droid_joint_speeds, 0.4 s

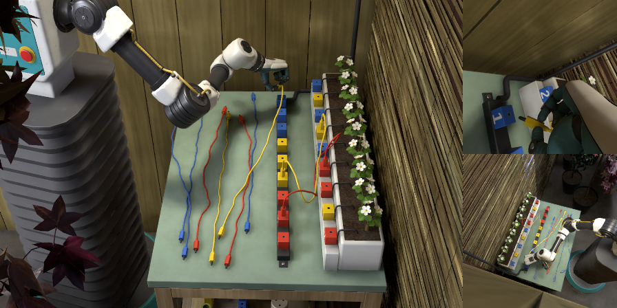R joints -10 45 95 -2 -57 47, 400 -569 111, 0 -34 -94, 85 -50 18, 2, tips 17 34 108, 19 57 108, 7 45 63, -10 43 56, -22 41 51. Torso joints 439. Base. Camera -1200 -974 1242, 71 26 -65, 31 -95 -4

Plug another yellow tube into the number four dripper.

[0.10, 0.01, -0.34, -0.56, 0.20, -0.74, 1.00, 0.000, 0.000, 0.000, 0.000, 0.000, 0.000, 0.000, 0.000, 0.000, 0.000, 0.000, 0.000, 0.000, 0.000, 0.000, 0.000, 0.000, 0.000, 0.000]
